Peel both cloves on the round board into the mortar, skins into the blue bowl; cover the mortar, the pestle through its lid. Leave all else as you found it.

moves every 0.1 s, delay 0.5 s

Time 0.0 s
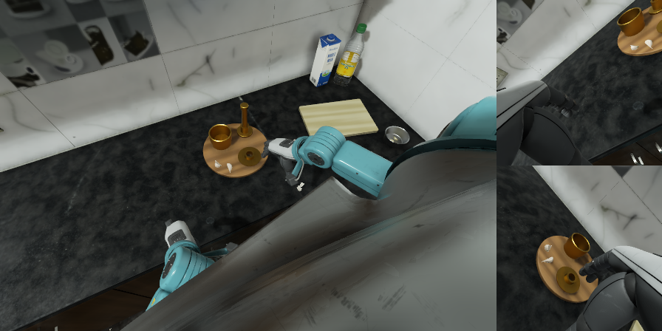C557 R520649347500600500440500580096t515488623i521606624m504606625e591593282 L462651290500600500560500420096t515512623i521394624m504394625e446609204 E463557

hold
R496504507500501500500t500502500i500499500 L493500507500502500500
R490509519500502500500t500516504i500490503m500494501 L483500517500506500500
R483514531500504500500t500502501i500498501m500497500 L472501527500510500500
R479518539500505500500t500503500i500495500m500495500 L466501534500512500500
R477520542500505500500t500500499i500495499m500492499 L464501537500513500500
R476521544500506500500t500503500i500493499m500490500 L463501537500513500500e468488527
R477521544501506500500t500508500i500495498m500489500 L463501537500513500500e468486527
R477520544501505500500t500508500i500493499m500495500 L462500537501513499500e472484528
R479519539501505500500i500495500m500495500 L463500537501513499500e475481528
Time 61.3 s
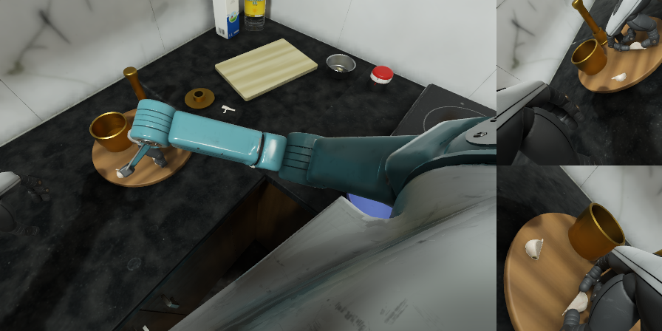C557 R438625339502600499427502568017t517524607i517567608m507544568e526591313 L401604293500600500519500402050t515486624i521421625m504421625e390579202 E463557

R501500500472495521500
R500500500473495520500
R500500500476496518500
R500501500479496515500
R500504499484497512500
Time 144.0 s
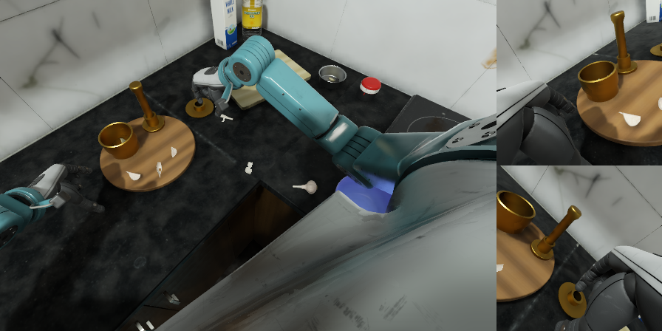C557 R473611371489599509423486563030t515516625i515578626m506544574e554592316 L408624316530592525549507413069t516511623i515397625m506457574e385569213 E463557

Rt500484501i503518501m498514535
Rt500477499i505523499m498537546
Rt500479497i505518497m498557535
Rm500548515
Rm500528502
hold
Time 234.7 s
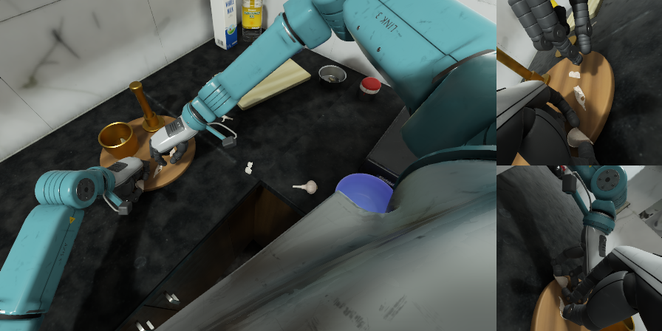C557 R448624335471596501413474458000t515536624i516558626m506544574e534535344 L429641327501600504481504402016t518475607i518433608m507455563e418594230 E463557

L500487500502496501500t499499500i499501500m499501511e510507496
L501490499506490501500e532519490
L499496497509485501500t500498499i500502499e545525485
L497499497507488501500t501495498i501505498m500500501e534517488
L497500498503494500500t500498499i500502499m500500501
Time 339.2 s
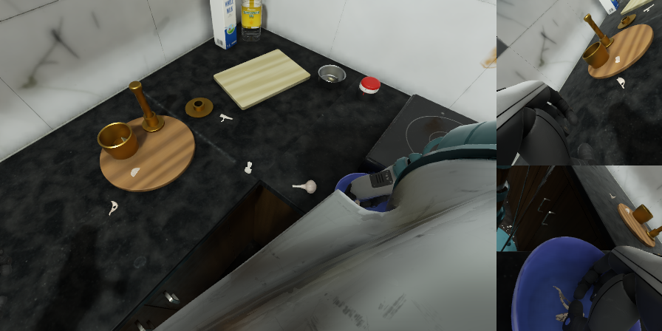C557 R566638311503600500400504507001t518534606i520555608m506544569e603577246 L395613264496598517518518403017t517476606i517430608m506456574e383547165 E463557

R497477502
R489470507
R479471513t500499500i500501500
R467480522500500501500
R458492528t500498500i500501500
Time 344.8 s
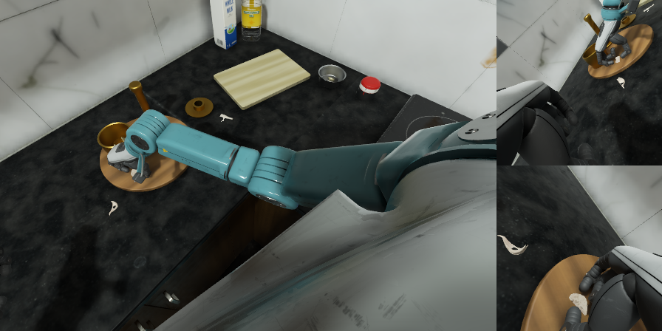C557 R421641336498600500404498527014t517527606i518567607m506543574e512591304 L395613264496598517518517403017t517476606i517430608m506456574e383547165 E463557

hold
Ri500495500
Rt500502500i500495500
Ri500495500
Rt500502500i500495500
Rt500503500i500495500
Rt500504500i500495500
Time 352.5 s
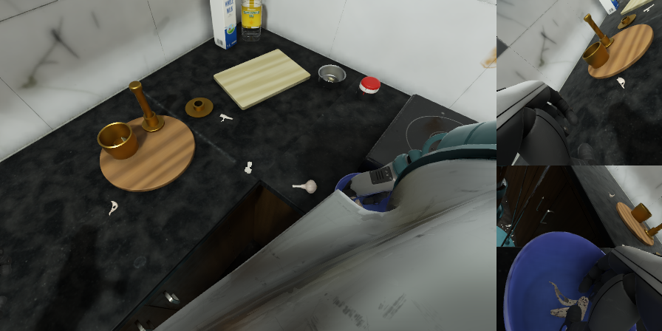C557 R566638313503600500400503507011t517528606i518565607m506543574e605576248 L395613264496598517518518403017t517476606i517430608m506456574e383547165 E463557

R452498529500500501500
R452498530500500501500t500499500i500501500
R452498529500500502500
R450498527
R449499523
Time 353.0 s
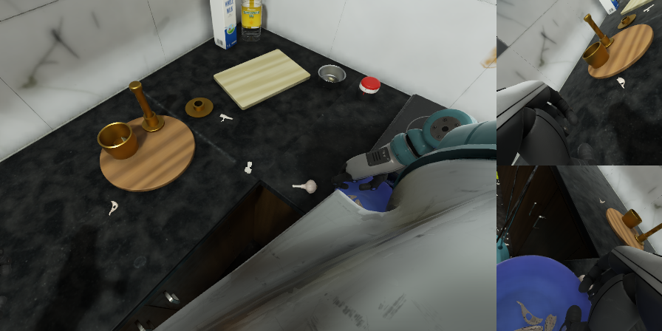C557 R558625318503600500400503507012t517528606i518566607m506543574e607576255 L395613264496598517518518403017t517476606i517430608m506456574e383547165 E463557

R447499518501499501500t500499500
R445500512
R444500507501499502500
R443501500500498502500
R443501494500498501500
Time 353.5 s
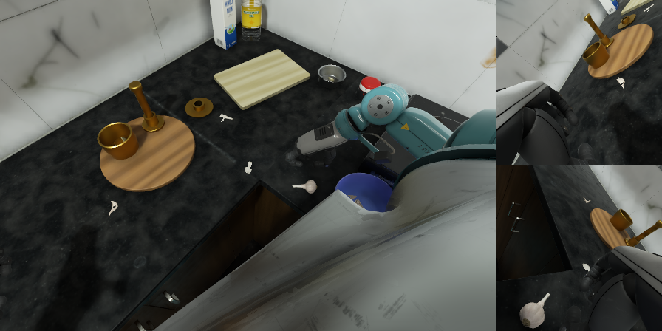C557 R530625334502600499400502507014t518527606i518567607m506543574e599585286 L395613264496598517518517403017t517476606i517430608m506456574e383547165 E463557

R444502490500498501500
R445502488501497501500
R445502486
R445501486500498501500
R445502485500497500500
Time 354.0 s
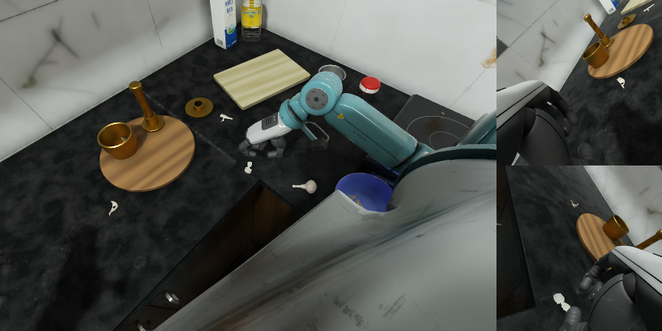C557 R501625338501600500400501505014t518526606i518567607m506543574e579594301 L395613264496598517518517403017t517476606i517430608m506456574e383547165 E463557

R446502486500497500500
R446502486500497501500
R445501486
R445501486501498501500
R446502486501497500500
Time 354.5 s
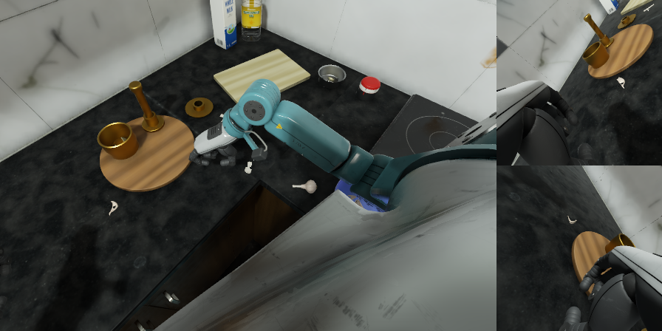C557 R473626332500600500400500501014t518526606i518567607m506543574e554600305 L395613264496598517518517403017t517476606i517430608m506456574e383547165 E463557

R448505486
R449507487500498501500
R453510488e462486496
R457512489e468483503
R465512491e475482506
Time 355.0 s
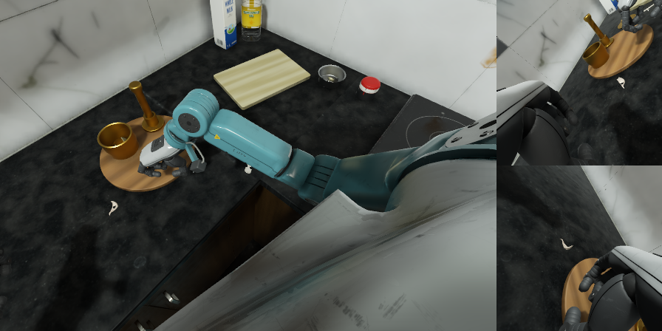C557 R444627325500600500400500496014t518526606i518567607m506543574e529598305 L395613264496598517518517403017t517476606i517430608m506456574e383547165 E463557

R474510494e480484505
R486506497e489491502
Re497497501
hold
hold
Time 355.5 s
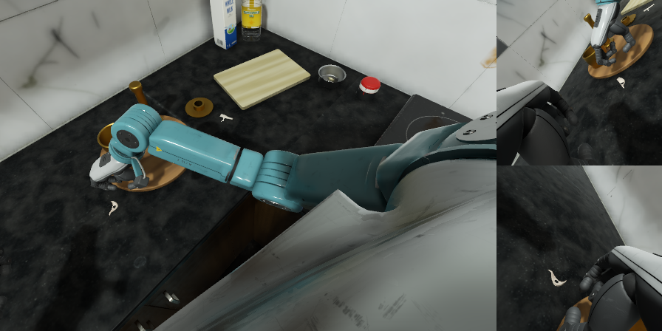C557 R419632318501600500400501493014t518526606i518567607m506543574e510590304 L395613264496598517518517403017t517476606i517430608m506456574e383547165 E463557

hold
R499507497500502501500e502502501
R499515495500504501500e504503501
R500519494500505501500e505504501
R500519494500505502500e505503501
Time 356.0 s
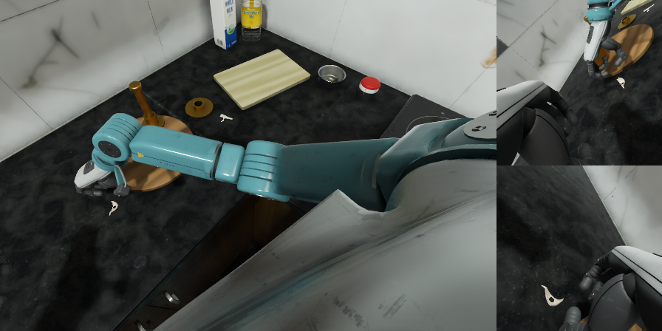C557 R414634317500600500400500493014t518526606i518567607m506543574e507587305 L395613264496598517518518403017t517476606i517430608m506456574e383547165 E463557

R500518496e503501501
R500514498e500499501
R500508500e499499501
hold
hold
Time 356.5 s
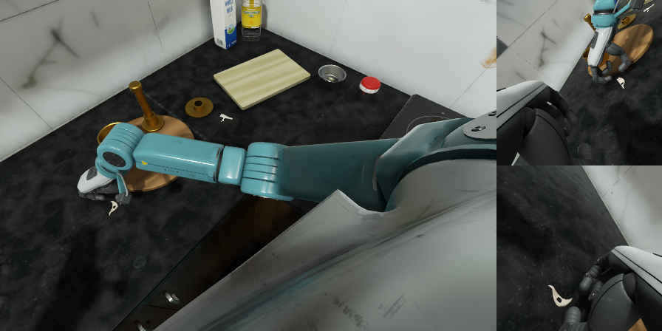C557 R413639315498600500400498499014t518526606i518567607m506543574e509588305 L395613264496598517518518403017t517476606i517430608m506456574e383547165 E463557

hold
R500500501t500504500i500495500
Re500497504
R500500501t500504500i500495500
Rt500503500i501495500
Ri501495500
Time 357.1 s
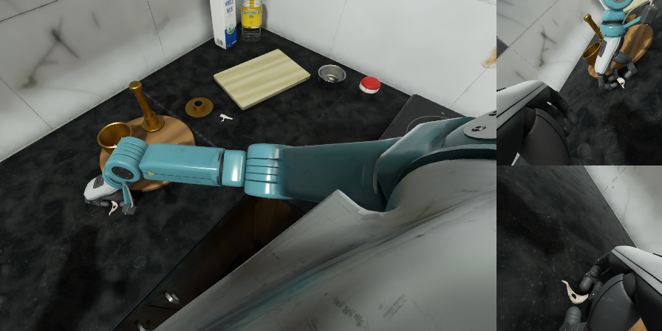C557 R413644314497600500400497500014t518526606i518567607m506543574e509588306 L395613264496598517518518403017t517476606i517430608m506456574e383547165 E463557

Rt500502500i501495500
Rt500503500i500495500
Rt500503500i500495500
Rt500504500i500495500
Rt500504500i501496500
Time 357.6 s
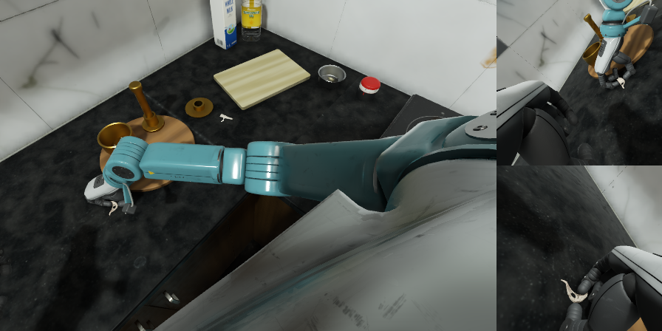C557 R413644314497600500400497500005t518531606i518559608m506543574e509587307 L395613264496598517518518403017t517476606i517430608m506456574e383547165 E463557

hold
Rt500503500
Rt500503500
Rt500499500
Rt500500499i500498499m500500499
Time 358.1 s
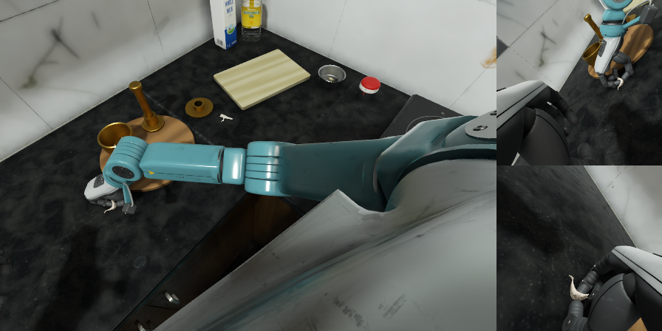C557 R413644314497600500400497500000t518536606i519553608m507543574e509587307 L395613264496598517518518403017t517476606i517430608m506456574e383547165 E463557

Rm500500497
Rt500502499i500497499
R500499500i500498499m500500497
R500496500m500500497
R500493500
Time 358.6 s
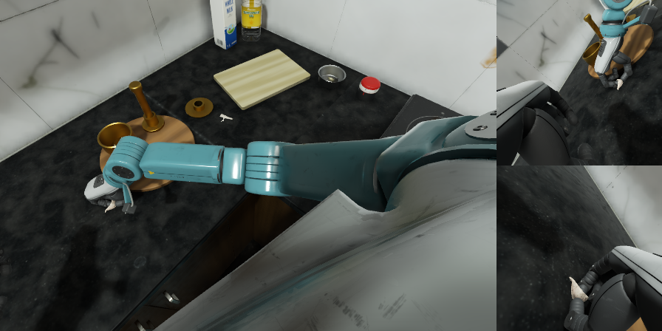C557 R413644314497600500400497500000t518537606i520551608m507543574e509587307 L395613264496598517518518403017t517476606i517430608m506456574e383547165 E463557

R499491501
R499487500
R500482500
R500484500
R500492500
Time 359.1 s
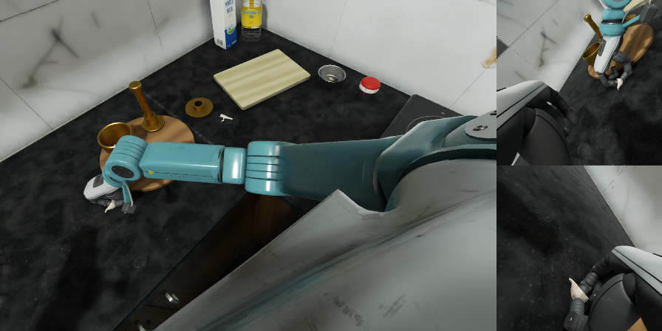C557 R413643314497600500400497500000t517538606i519550607m507543569e509587307 L395613264496598517518518403017t517476606i517430608m506456574e383547165 E463557

hold
hold
R508493502
R518486504e516512499
R531480508e527515502
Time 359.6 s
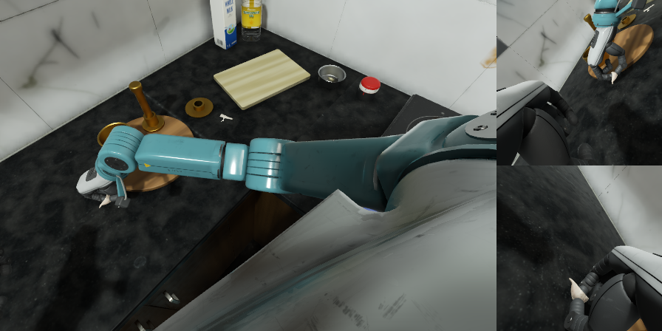C557 R413636315497600500400497500000t517538606i519550607m507543569e510587308 L395613264496598517518518403017t517476606i517430608m506456574e383547165 E463557

R540478511e534513506
R547482513500501499500
R551490514e543513504
R554496514e544514498
R554498514499500499500e545510497
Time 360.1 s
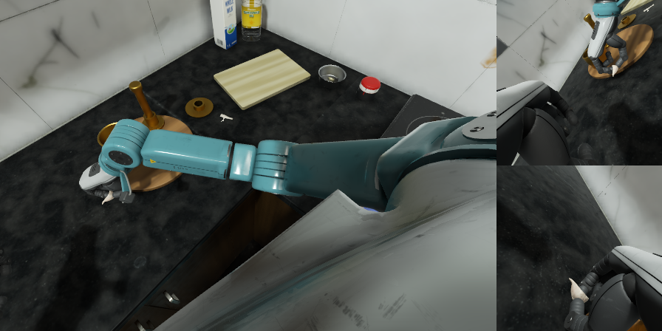C557 R418632316497600500400497500000t517538606i519550607m507543569e513589308 L395613264496598517518518403017t517476606i517430608m506456574e383547165 E463557

R554499515e543508493
R554500515e544506494
R554500515500501499500
R554499515
R554499515499501499500
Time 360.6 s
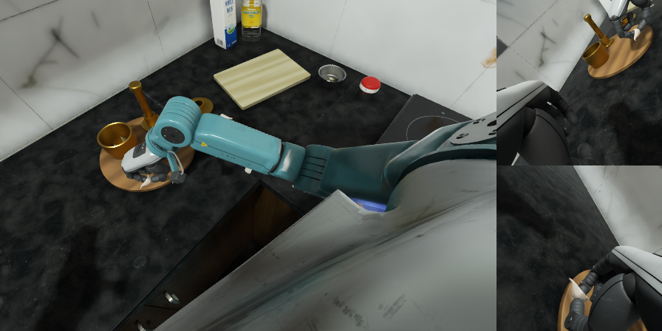C557 R444626323497600501400497501000t517538606i519550607m507543569e534596309 L395613264496598517518518403017t517476606i517430608m506456574e383547165 E463557

R554499514
R553499515
R553499514500501499500
R554499512
R555499509
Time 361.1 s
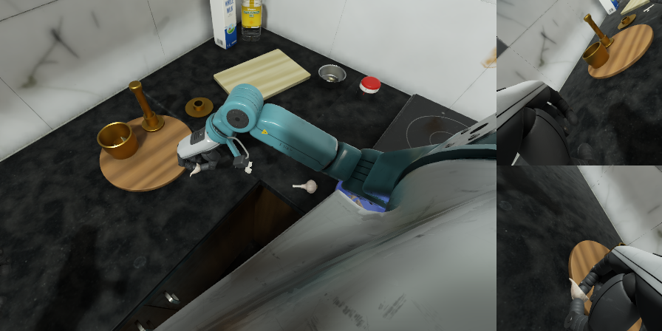C557 R475625331498600500400498503000t517538606i519550607m507543569e563597307 L395613264496598517518518403017t517476606i517430608m506456574e383547165 E463557

R555500504500500498500
R555500498500501498500
R554500491
R553500485499501499500
R551500479
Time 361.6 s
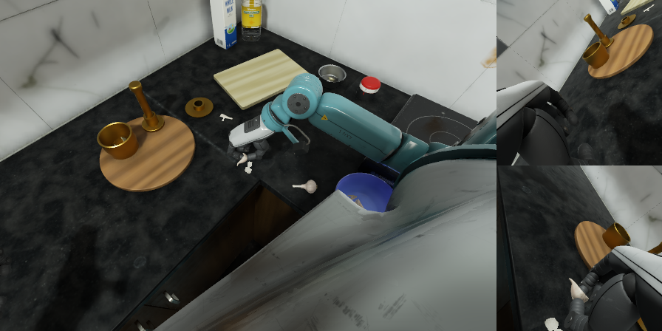C557 R500624337499600500400499504000t517538606i519550607m507543569e583589305 L395613264496598517518518403017t517476606i517430608m506456574e383547165 E463557

R549500474500501498500
R547501471500501498500
R547501469499501498500
R547501468499501498500e503491441
R545502469e491503437
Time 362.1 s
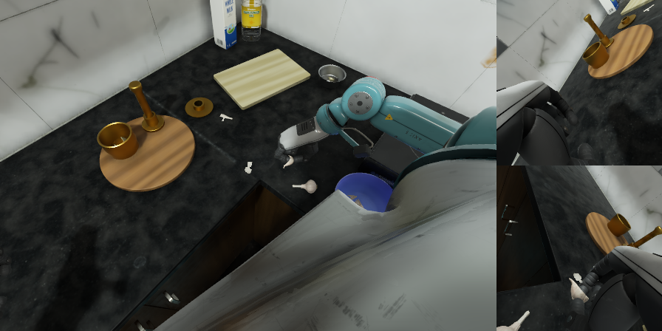C557 R531624332500600500400500505000t517538606i519550607m507543569e607575286 L395613264496598517518518403017t517476606i517430608m506456574e383547165 E463557

R540506473500501499500e482511445
R532512477499501499500e479514458
R520521485e483512476
R510527493
R504527497
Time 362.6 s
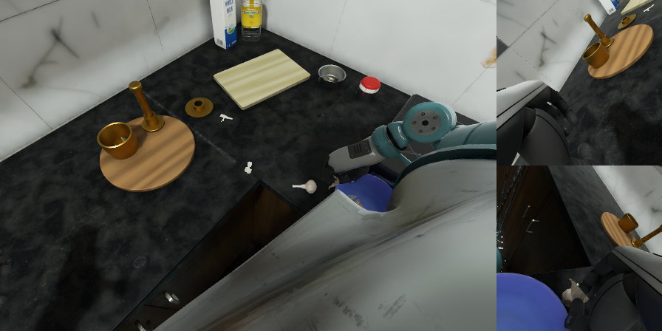C557 R555624317502600500400502507000t517538606i519550607m507543569e611571256 L395613264496598517518518403017t517476606i517430608m506456574e383547165 E463557

R502524499
R500515499t500501500i500499500
Rt500499500i500501500
Rt500498500
Rt500498500i500502500
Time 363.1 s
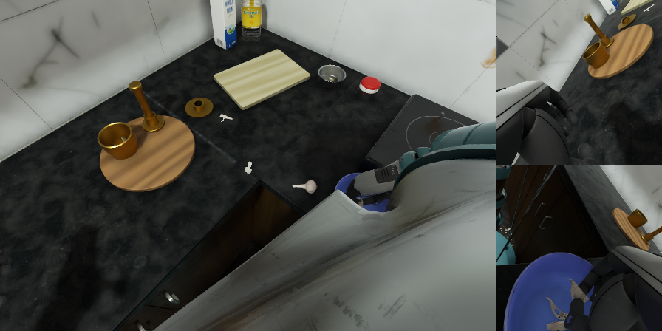C557 R565633310503600500400503507000t517538606i519550607m507543569e604575244 L395613264496598517518518403017t517476606i517430608m506456574e383547165 E463557

Rt500497500i499503500
Rt500494501i499508500m500500501
Rt499490501i498513500m500500502
Rt500493500m500499503
Rt500498499m500499503
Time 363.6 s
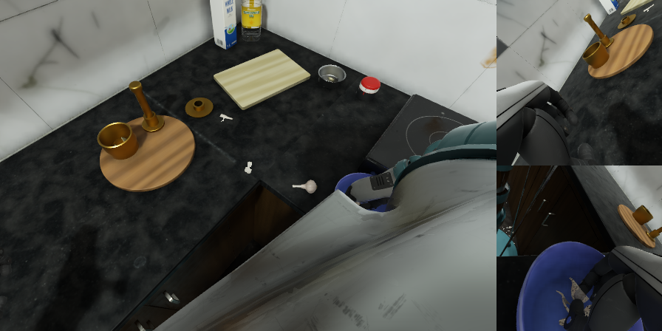C557 R566638310503600500400503507000t517536606i519551608m507543569e603577244 L395613264496598517518518403017t517476606i517430608m506456574e383547165 E463557

Rm500501503
Rt500501500
Rm500501502
hold
hold
